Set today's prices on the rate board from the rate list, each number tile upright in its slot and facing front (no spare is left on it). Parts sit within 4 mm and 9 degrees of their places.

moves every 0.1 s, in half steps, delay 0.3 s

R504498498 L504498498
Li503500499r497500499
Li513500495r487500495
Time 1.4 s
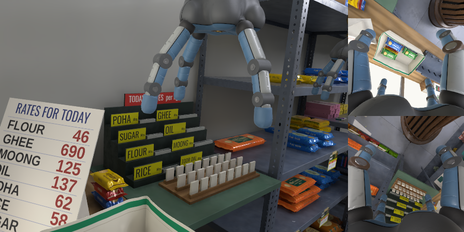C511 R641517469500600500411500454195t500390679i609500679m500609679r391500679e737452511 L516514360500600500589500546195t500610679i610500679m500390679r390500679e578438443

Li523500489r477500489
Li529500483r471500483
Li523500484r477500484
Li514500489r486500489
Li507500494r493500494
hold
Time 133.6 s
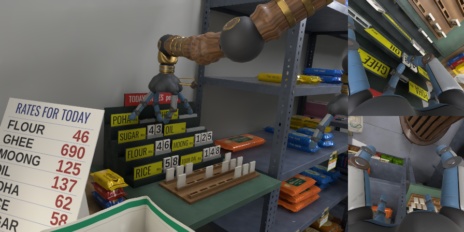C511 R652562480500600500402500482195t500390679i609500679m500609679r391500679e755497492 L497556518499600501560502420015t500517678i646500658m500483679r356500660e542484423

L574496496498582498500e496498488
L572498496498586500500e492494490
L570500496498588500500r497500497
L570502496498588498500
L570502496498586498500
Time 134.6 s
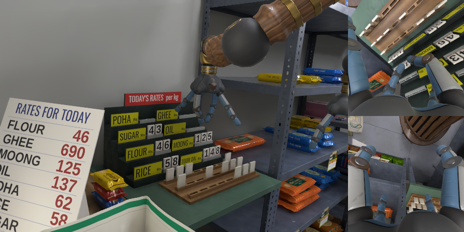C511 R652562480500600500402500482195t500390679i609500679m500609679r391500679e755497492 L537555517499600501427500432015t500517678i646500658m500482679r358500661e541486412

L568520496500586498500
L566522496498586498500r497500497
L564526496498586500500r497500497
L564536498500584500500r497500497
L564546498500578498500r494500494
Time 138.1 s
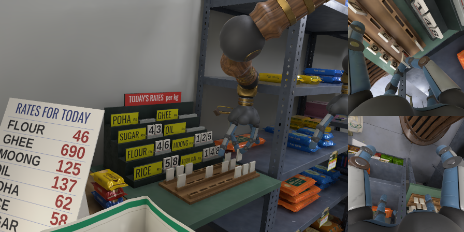C511 R652562480500600500402500482195t500390679i609500679m500609679r391500679e755497492 L574580517500600500430500571003t500511679i629500670m500489680r366500667e541484421

L474468515498416500500r503500502
L472472515500414500500
L470474515500416500500
L468476517500416502500r503500502
L467478519500414502500e520514519
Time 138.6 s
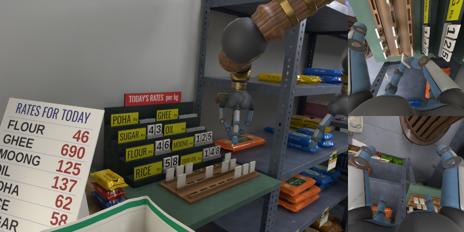C511 R652562480500600500402500482195t500390679i609500679m500609679r391500679e755497492 L566568521501600500401501512003t500511679i627500671m500489680r366500668e542485420

L467480519500414500500
L467480519500414502500
L465482519500414502500
L465484519500416502500e517506526
L465486519500416502500e513502528
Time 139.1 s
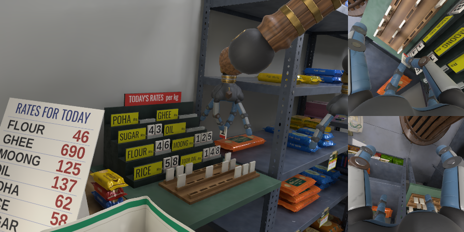C511 R652562480500600500402500482195t500390679i609500679m500609679r391500679e755496492 L556562526501600500424501435003t500511679i627500671m500489680r370500670e548491421

L465486521500414502500e515504530
L465486521502414502500e515502530
L463488521502414502500
L459490523500416502500
L451492529500424502500
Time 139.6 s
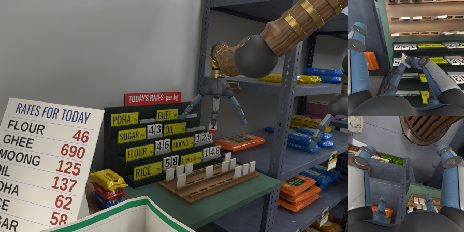C511 R652562480500600500402500482195t500390679i609500679m500609679r391500679e755497492 L546559532500600500497500400003t500511679i627500671m500489680r370500670e553493427

L437494540502444502500
L427498546502464502500
L439504540502482502500
L461508529502494502500
L484504514
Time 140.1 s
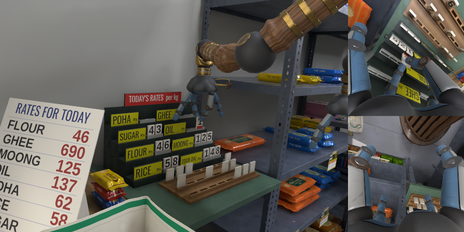C511 R652562480500600500402500482195t500390679i609500679m500609679r391500679e755497492 L531558541500600499560499420003t500511679i627500671m500489680r370500670e555490438

L498496502502500502500
Le496494502
L502496496
hold
hold
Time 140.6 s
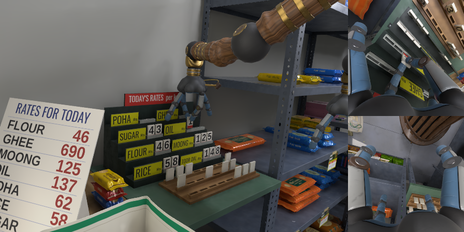C511 R652562480500600500402500482195t500390679i609500679m500609679r391500679e755497492 L524559547500600499565499424003t500511679i627500671m500489680r370500670e554483447

L502500500
L502502500
L502504498
L502506496
L504508496
